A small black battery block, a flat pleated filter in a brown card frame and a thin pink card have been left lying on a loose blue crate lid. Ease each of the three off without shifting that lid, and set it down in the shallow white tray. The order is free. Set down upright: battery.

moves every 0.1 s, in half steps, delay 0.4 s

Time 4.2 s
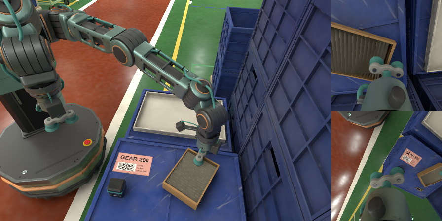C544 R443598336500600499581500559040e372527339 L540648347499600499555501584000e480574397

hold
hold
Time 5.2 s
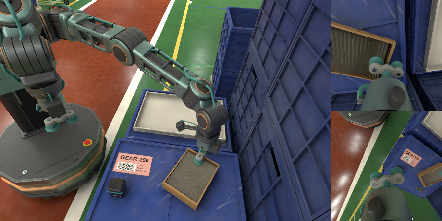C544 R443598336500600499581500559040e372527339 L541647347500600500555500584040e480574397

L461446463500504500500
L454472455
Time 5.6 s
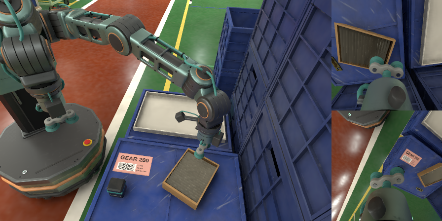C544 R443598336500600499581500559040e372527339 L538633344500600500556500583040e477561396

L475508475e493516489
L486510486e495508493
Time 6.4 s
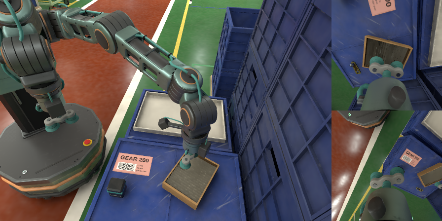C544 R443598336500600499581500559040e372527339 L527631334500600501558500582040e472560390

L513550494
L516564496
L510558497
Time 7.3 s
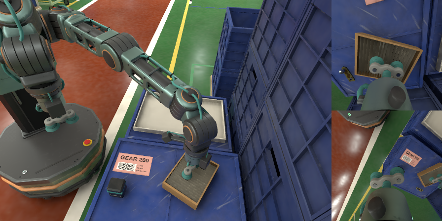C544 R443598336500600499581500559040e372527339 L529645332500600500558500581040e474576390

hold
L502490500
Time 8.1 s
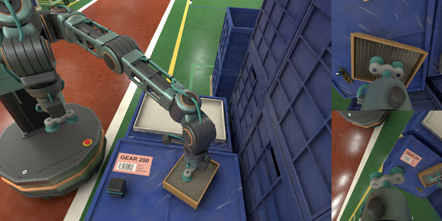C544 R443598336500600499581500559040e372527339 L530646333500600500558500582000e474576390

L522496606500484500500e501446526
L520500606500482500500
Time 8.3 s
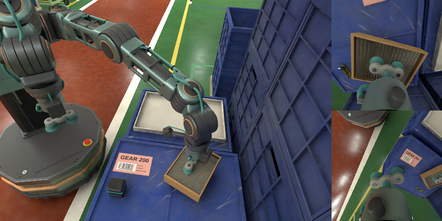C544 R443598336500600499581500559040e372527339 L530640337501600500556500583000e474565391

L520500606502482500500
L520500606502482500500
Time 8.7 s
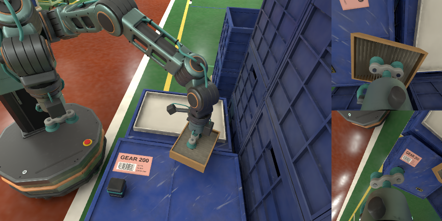C544 R443598336500600499581500559040e372527339 L535636361501600499545500589000e474546398

L520504606500484502500
L519516602502484500500
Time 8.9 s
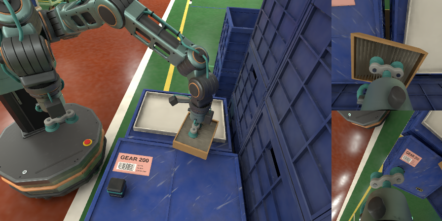C544 R443598336500600499581500559040e372527339 L536636370500600500540500592000e474544400

L518534594502484500500
L516562575500486500500
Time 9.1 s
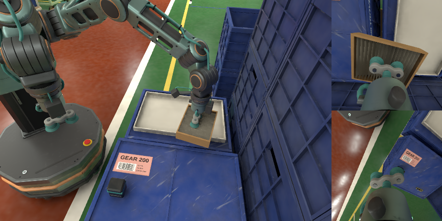C544 R443598336500600499581500559040e372527339 L538636381501600500534500594000e475541404

L511584555500486500500
L506590533500490500500
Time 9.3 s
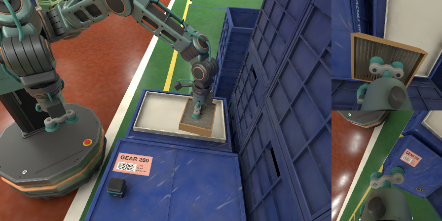C544 R443598336500600499581500559040e372527339 L540636393500600500528501596000e477539409

L504582516500494498500
L501560504
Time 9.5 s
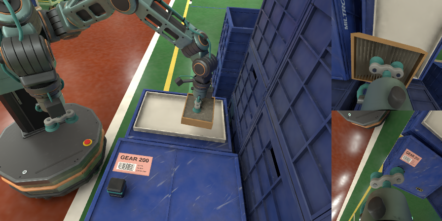C544 R443598336500600499581500559040e372527339 L542639403500600500523500597000e480539412

L500538502
L500522500
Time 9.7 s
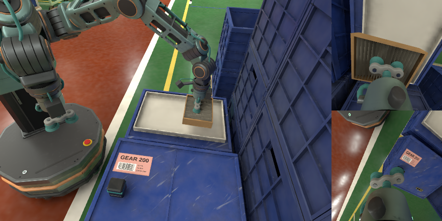C544 R443598336500600499581500559040e372527339 L543648409499600500518500598000e484545414

L500514500
hold
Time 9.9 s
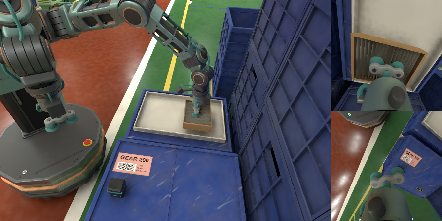C544 R443598336500600499581500559040e372527339 L544657411500600500515500599000e486551415

hold
R474502483 L500514500500500502530
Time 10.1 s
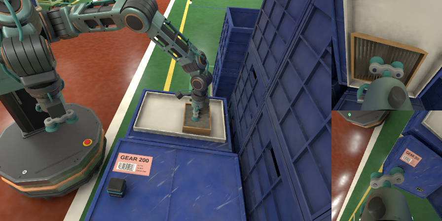C544 R443598336500600499581500559040e372527339 L544662411500600500515500599000e487554415

R446500469 L500510500
R435500462e435472450 L500494500
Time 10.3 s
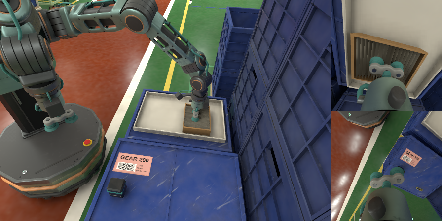C544 R442598336500600499581500559040e372527339 L544662411501600500515500599000e487555415

R441500467e441474463 L500472500
R455498478 L498434496500504500500
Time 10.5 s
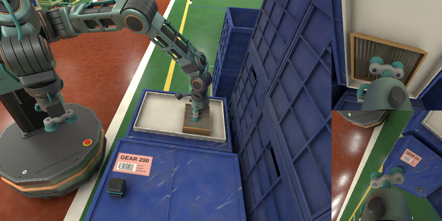C544 R442598336500600499581500559040e372527339 L544662411501600500515500599000e487555415

R470498486 L491404491500508498500
R487498494 L486394482500510500500e462426487
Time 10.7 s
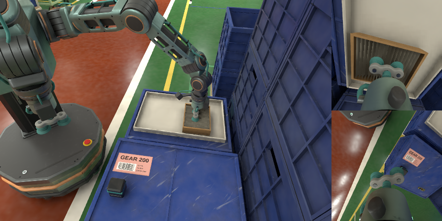C544 R436598333500600499581500559040e367526334 L544662411500600500515500599000e487555415

R496500499 L479398475500510500500
R500500500 L469408460502512500500
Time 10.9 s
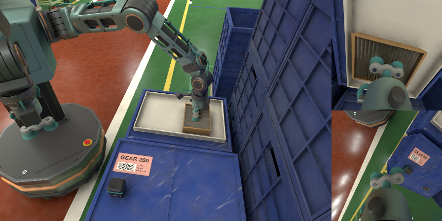C544 R430599329500600499581500559040e360523329 L544660411500600500515500599040e487553415

L457420445502512500500
L447440430500514502500
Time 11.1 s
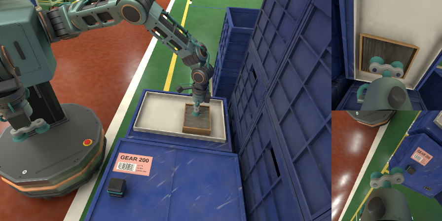C544 R427598327500600499581500559040e357522327 L543650410500600500518500598040e484545415

L439462421500514502500
L435482418500514502500
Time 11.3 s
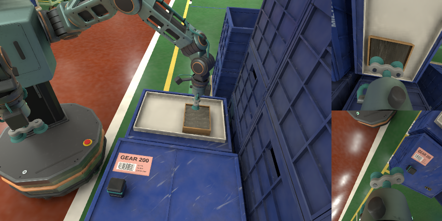C544 R426598327500600499581500559040e357522327 L541639408500600500521500598040e479538413

L432492414500514500500
L430498412500516500500
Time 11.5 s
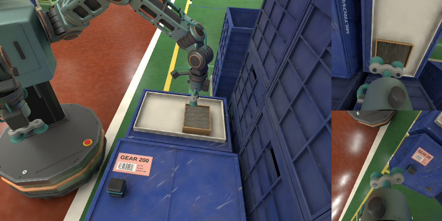C544 R426598327500600499581500559040e357522327 L535628400501600500527500596040e470529408

L430500412500516502500
L432502414500516502500
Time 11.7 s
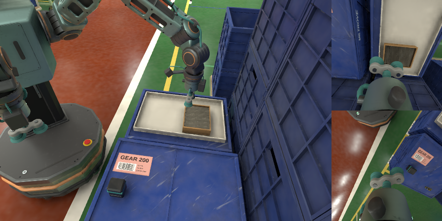C544 R426598327500600499581500559040e357522327 L529625392500600500532500595040e465526404

L432500414500514500500
L432500414500514500500
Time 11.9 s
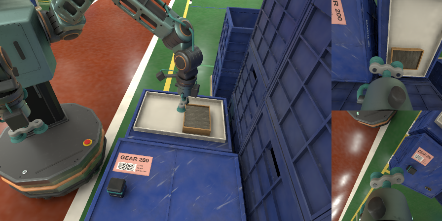C544 R426598327500600499581500559040e357522327 L523625385501600500536500593040e462525401

L432500414498514500500e455508463
L432500414498514500500
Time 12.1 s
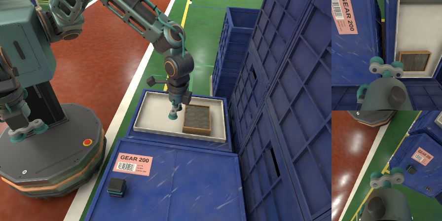C544 R426598327500600499581500559040e357522327 L516625375500600500541500591040e457525397

L432500414500514500500
L432498412500512500500
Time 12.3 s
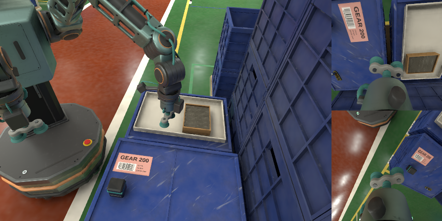C544 R427598327500600499581500559040e357522327 L509625366500600501546499589040e452525393

L432500414498510502500
L435502420498510502500
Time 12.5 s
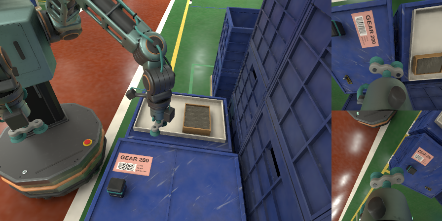C544 R426598327500600499581500559040e357522327 L502625357500600500551500586040e447525389

L442504427500508500500
L457506445500504500500
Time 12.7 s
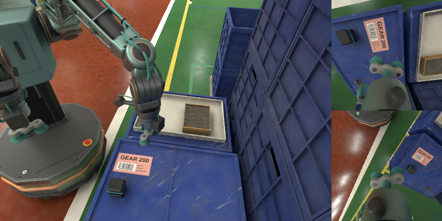C544 R426598327500600499581500559040e357522327 L495625347501600500555499583040e443527385

L471506463
L483506478
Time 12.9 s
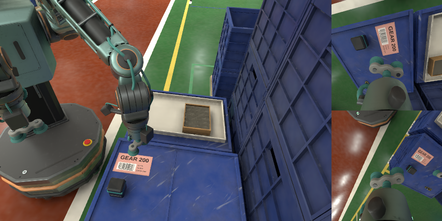C544 R426598327500600499581500559040e357522327 L486625336500600500559500581040e438529382

L490504487
L495502495
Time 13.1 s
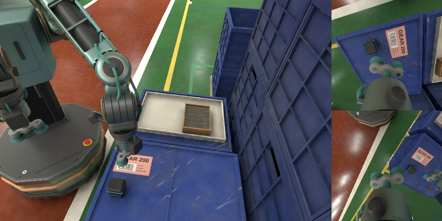C544 R426598327500600499581500559040e357522327 L480626328500600501561499579040e437531379

L498502498
hold
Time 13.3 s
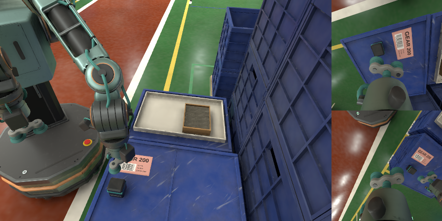C544 R426598327500600499581500559040e357522327 L478626325500600501561500579040e436532379

hold
hold
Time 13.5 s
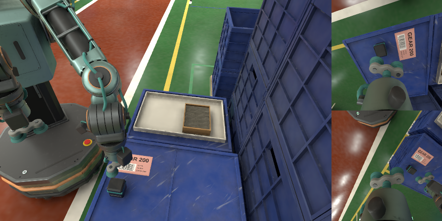C544 R426598327500600499581500559040e357522327 L477627324500600500561500579040e436533378

L502524504
L505550505
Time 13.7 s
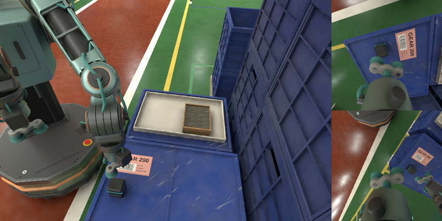C544 R426598327500600499581500559040e357522327 L477627324500600500561500579040e436533378

L505562505
L502558504500500500460
L501546504
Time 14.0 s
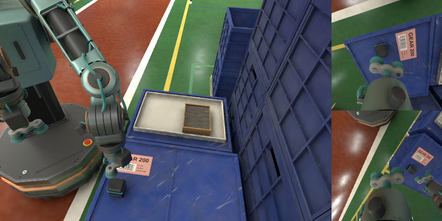C544 R426598327500600499581500559040e357522327 L476627324500600500561500579040e436533378

L500534502
L500522500
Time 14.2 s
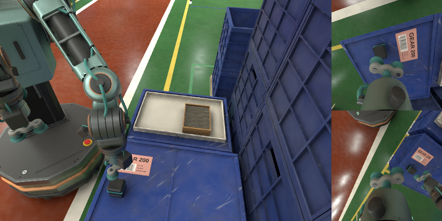C544 R426598327500600499581500559040e357522327 L477632324500600500562500579040e437536377

L500514500
hold
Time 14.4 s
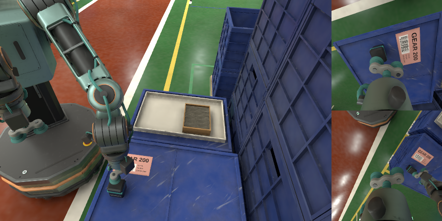C544 R426598327500600499581500559040e357522327 L477640325500600500562500579040e438541375

hold
hold
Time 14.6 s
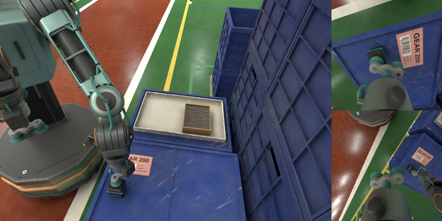C544 R426598327500600499581500559040e357522327 L477643325500600500562500579000e439542374

L500486500
L501470506
